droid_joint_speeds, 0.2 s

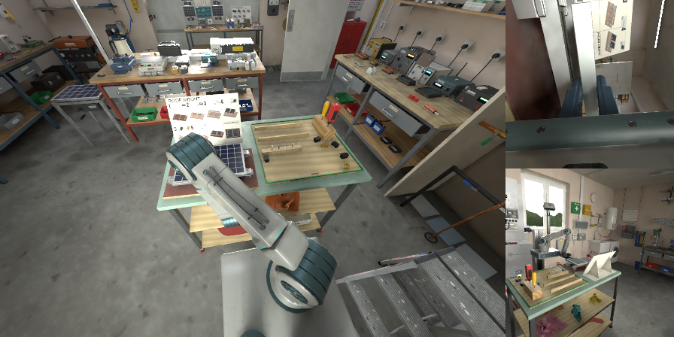R joints -43 60 -7 135 41 -96 -76, 526 165 89, 100 -4 -2, 2 0 100, 17. Torso joints 611. Base. Camera 1 137 739, 64 -11 -76, -17 -99 0

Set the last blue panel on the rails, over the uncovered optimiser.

[-0.02, 0.05, -0.02, -0.02, 0.03, -0.07, 0.01, 1.00, 0.000, 0.000, 0.000, 0.00]
